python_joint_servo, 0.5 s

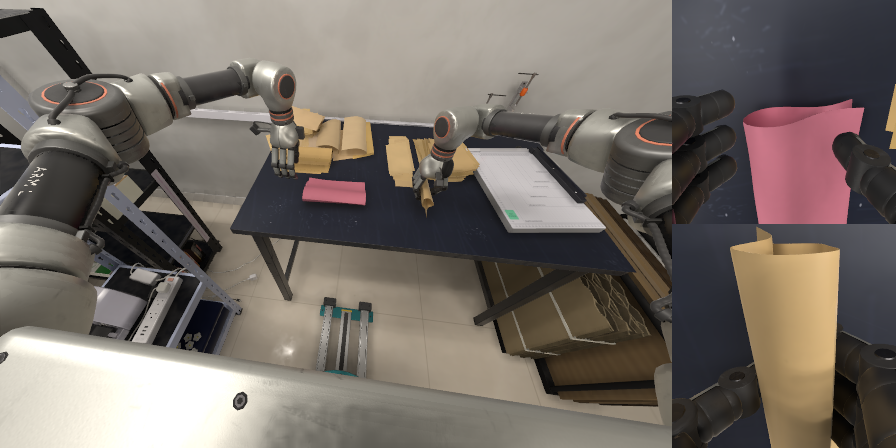R joints 97 23 -121 57 -68 70 118, 684 -207 805, 0 0 -100, 2 100 0, 0, tips 0 -11 141, 23 6 144, 0 6 144, -23 6 145. L joints 96 30 -102 61 -81 84 26, 675 222 880, 0 0 -100, 100 -7 0, 60, tips 0 40 145, 23 -38 147, 0 -38 147, -23 -37 146. Torso joints 597. Camera 124 10 1320, 61 8 -79, 13 -99 0
right.servo_j([1.688, 0.410, -2.119, 0.989, -1.185, 1.226, 2.068])
right.gripper.move(0.000)
right.move_thumb(0.000, -0.011, 0.141)
right.move_index(0.023, 0.006, 0.144)
right.move_middle(0.000, 0.006, 0.144)
right.move_ring(-0.023, 0.006, 0.145)
left.servo_j([1.668, 0.516, -1.780, 1.065, -1.417, 1.471, 0.458])
left.gripper.move(0.060)
left.move_thumb(0.000, 0.040, 0.145)
left.move_index(0.023, -0.038, 0.147)
left.move_middle(0.000, -0.038, 0.147)
left.move_ring(-0.023, -0.037, 0.146)
torso.move(0.597)

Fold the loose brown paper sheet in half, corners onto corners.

right.servo_j([1.686, 0.410, -2.118, 0.988, -1.186, 1.225, 2.059])
right.gripper.move(0.035)
right.move_thumb(0.000, -0.038, 0.146)
right.move_index(0.023, 0.032, 0.149)
right.move_middle(0.000, 0.030, 0.149)
right.move_ring(-0.023, 0.033, 0.149)
left.move_ring(-0.023, -0.038, 0.147)
